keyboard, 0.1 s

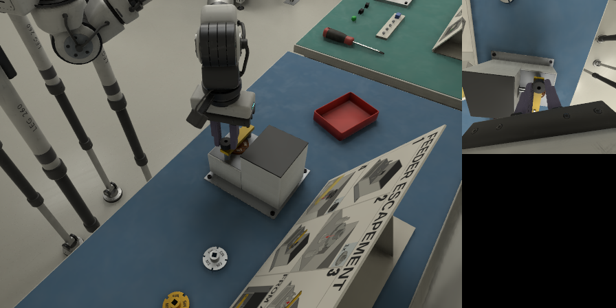R -40 540 506, -1 100 0, -96 -1 28, 23. Camera 660, -4 75 66, 100 5 0

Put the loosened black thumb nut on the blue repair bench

> a9 r5 w1 e5 x10
